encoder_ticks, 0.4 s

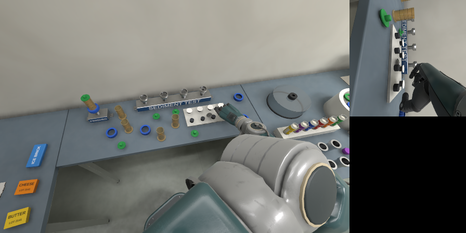R joints -51 31 29 102 -44 2 39, 290 -529 50, 42 -61 -67, 90 38 22, 26, tips 16 18 107, 16 76 108, 6 43 74, -10 40 66, -21 39 60. Torso joints 762. Base. Head -38 58. Camera 104 -48 710, 42 -33 -84, -62 -78 0
1466,2405,2378,3208,1549,2074,2487,26,16,18,107,16,76,108,6,43,74,-10,40,66,-21,39,60,762,0,0,2048,1612,2703

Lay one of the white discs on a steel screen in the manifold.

1445,2477,2325,3277,1646,1856,2586,31,15,15,107,15,79,108,6,43,74,-10,40,66,-21,39,59,761,0,0,2048,1613,2702
